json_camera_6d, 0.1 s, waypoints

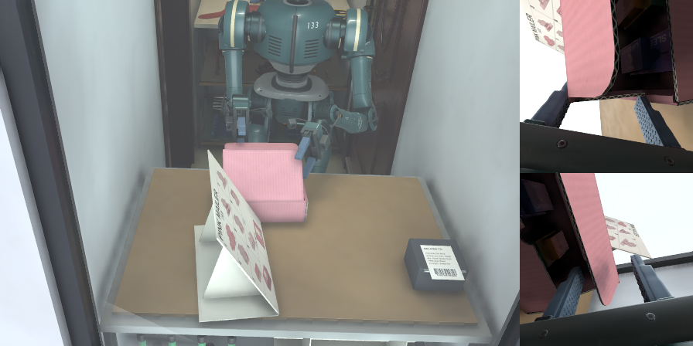R -52 -90 1530, 6 62 -78, 4 -78 -62, 60. L 120 -22 1504, -40 76 -51, 24 62 74, 74. Base. Camera 1769, 4 -82 -57
{"right": {"position": [-0.052, -0.090, 1.530], "rotation": [0.998, -0.002, 0.069, 0.042, -0.783, -0.621], "gripper": 0.060}, "left": {"position": [0.120, -0.022, 1.504], "rotation": [-0.886, -0.173, 0.431, 0.240, 0.624, 0.744], "gripper": 0.074}, "base": [0.000, 0.000, 0.000]}

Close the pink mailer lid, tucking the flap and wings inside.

{"right": {"position": [-0.051, -0.097, 1.505], "rotation": [0.997, -0.008, 0.080, 0.045, -0.775, -0.631], "gripper": 0.060}, "left": {"position": [0.119, -0.015, 1.508], "rotation": [-0.885, -0.179, 0.430, 0.244, 0.607, 0.756], "gripper": 0.075}, "base": [0.000, 0.000, 0.000]}
